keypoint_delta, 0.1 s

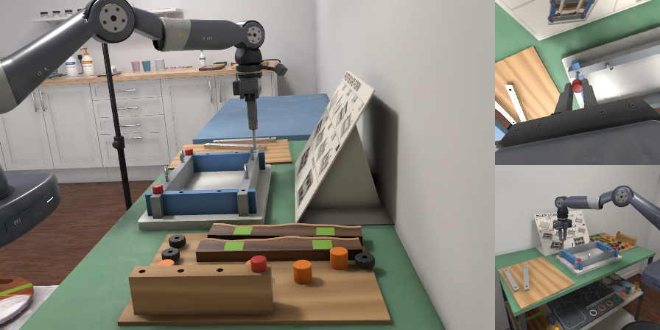R -1 231 1169, 0 100 0, -10 0 -100, 20. Base. Camera 379, -2 28 96, 100 7 0

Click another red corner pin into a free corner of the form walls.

R499501500499500480502500519 B500500500
